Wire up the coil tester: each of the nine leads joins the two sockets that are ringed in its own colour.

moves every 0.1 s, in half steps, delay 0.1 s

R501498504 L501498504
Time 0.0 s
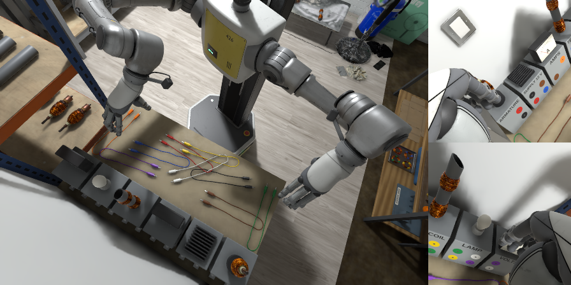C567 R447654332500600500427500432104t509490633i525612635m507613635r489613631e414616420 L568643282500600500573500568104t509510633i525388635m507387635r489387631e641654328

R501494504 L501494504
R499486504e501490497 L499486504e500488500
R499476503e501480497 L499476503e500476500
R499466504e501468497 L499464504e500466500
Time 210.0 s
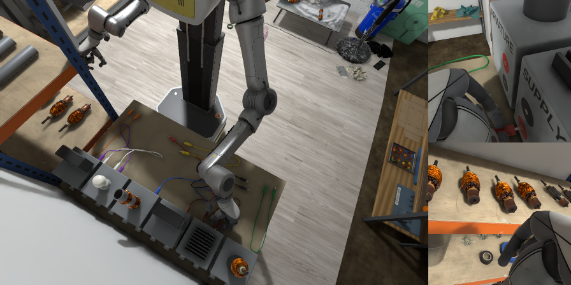C567 R372719438509598481410500456014t516530622i518572624m507547580r489544571e435680533 L520723258460586467414477545000t518459622i520438624m507451568r489454560e556670366

L492498490t505469482i506526483
L494498489t505469482
L492496488t505469482
L490496484t505469482
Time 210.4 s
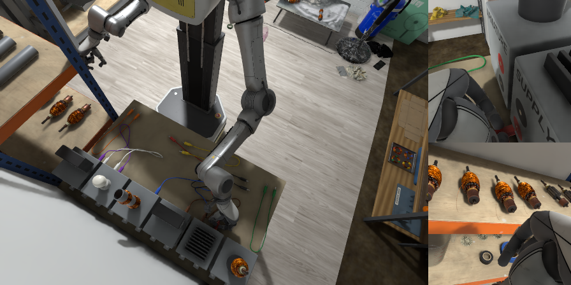C567 R372719438509598481410500456014t516530622i518572624m507547580r489544571e435680533 L519723257460586467414477545000t518460622i519439624m507451568r489454560e554670365

L489496481t505469482
L490498482t505469482
Lt504470484i506527481
Lt504470484
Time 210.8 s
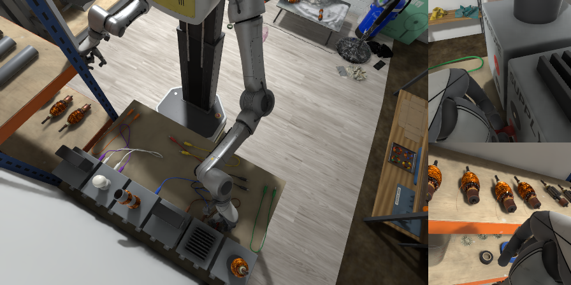C567 R372719438509598481410500456014t516530622i518572624m507547580r489544571e435680533 L519723255461586467413477545000t518460622i519439623m507451568r489454560e553669364

Lt504470484
L492498490t503476489i505521487
L494498496t501491497i502508496
L497498499500500500500t500499500i500499500e506494498
L498498501t500501500
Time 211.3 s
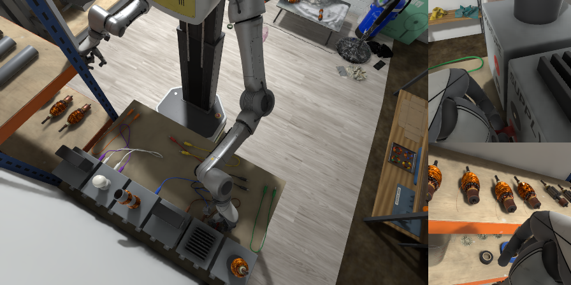C567 R372719438509598481410500456014t516530622i518572624m507547580r489544571e435680533 L519723255460586467413477545000t518461623i519440623m507451568r489454560e553669364

Li500499500
L499500503t500501500i500499500
Lt499503500i499497500
L499498504t499507500i499493500m500501503r500501503
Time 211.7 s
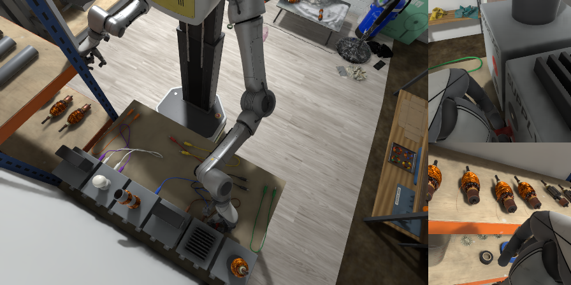C567 R372719438509598481410500456014t516530622i518572624m507547580r489544571e435680533 L518723255461586467413477545002t518462623i519437623m507451568r489454560e554668363

L502496506t498510500i498490500m500502507r500501506
L507484508t499506500i499493500m500502508r500501506
L513470512t500502500i500497500m500501508r500501506
L517454524r500501505
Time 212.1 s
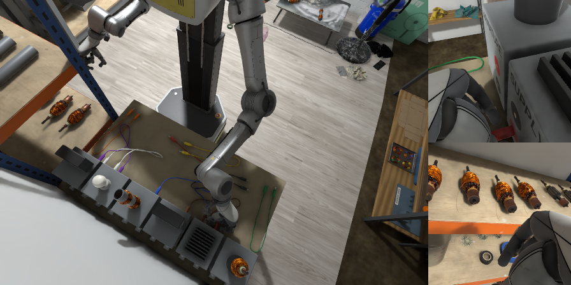C567 R372719438509598481410500456014t516530622i518572624m507547580r489544571e436680533 L519722256461586467413477545014t516471623i518428623m507453574r489455565e555668364

L518444538500502500500i500501500m500500503r500502504
L511444555499510498500
L501450570497520497500m500500501r500501501e566496542
L488464581494536496500r500500501e576492552
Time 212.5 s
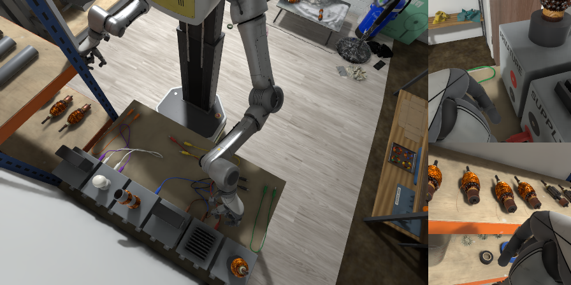C567 R372719438509598481410500456014t516530622i518572624m507547580r489544571e436680533 L522712262460586468414478547013t516470622i518428623m507453579r489457571e563668369

L478476588494548494500e580488557
L471484591492556494500e578484557
L467490592492558494500e573478555
L464496591490560497500e569470552
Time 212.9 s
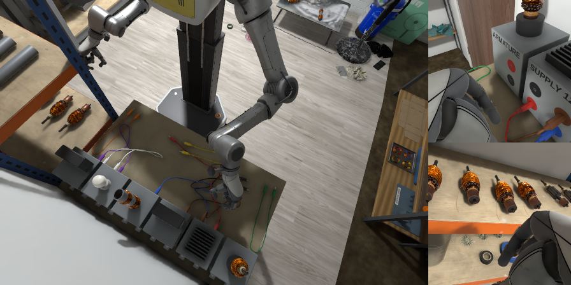C567 R372719438509598481410500456014t516530622i518572624m507547580r489544571e435680533 L519707280456586476431484571013t516470622i518429624m507453580r489457571e579666380

L464500589494560500500
L466504589496560501500
L466506589497560503500
L466512590499560504500
